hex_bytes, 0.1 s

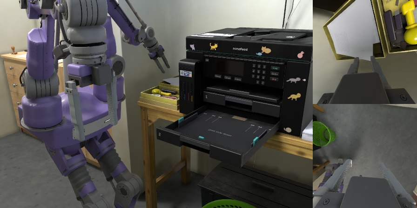R -133 250 559, 0 100 0, -62 0 -78, 80. L 37 378 1609, 41 86 32, -68 52 -52, 32. Camera 1251, -1 34 94, 100 4 0

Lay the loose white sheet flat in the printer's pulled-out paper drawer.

8097FA86580080080000080483084B80080080098C
